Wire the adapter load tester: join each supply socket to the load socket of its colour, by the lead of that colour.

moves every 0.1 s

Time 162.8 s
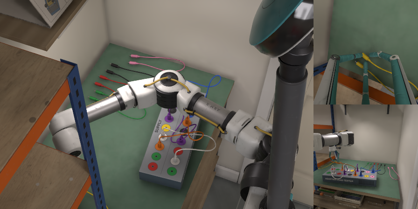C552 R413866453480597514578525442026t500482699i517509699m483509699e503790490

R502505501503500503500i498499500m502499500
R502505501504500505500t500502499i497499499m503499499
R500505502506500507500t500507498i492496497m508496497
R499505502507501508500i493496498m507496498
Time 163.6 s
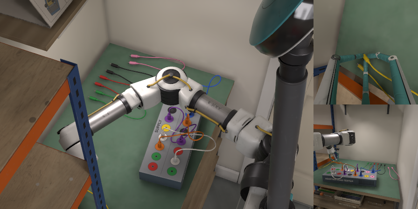C552 R411867455463589527571545447013t500485698i510506697m490505697e505788493

R501493499504500504500t500505499i495497499m506497498
R500483499t500506499i493496498m508497498
R501475498t500507498i491495497m509496497
R501478498t500507498i490494496m510495497
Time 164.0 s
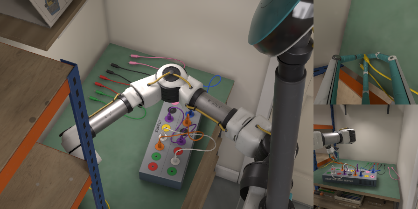C552 R411863456460587530570550448010t500487698i510506697m491505697e505785493

hold
hold
hold
R510491504t500508498i487493495m512494495
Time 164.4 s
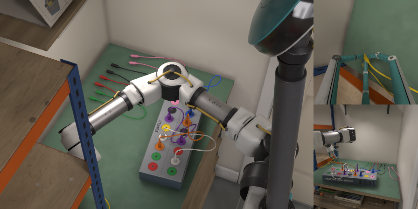C552 R411860456460587530570550448010t500487697i510505697m491505697e505783493

R523483510499500500500t500512496i482490493m517492493
R539471519496502498500t500513496i481490492m518491492
R551463526493503496500t500514495i480489491m520490491
R557458530488506493500t500515494i479489490m521489490
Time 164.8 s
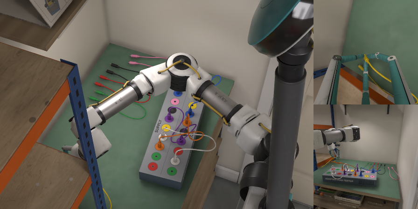C552 R420854460461588528570548446008t500488697i509505697m491505697e515780502

R560457532483508490500t500514495
R559456532479510487500i479488490e556492535
R559456533478511485500m522489490
R559458533477512483500
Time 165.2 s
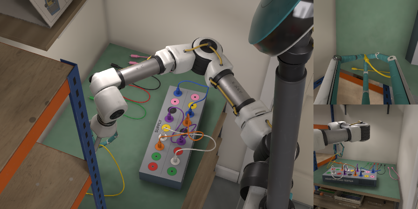C552 R444838472476597510568524430008t500489697i509505697m492505697e534776515

R560462534477512481500
R562469535477512480500
R565477536478512480500
R567487537480512481500
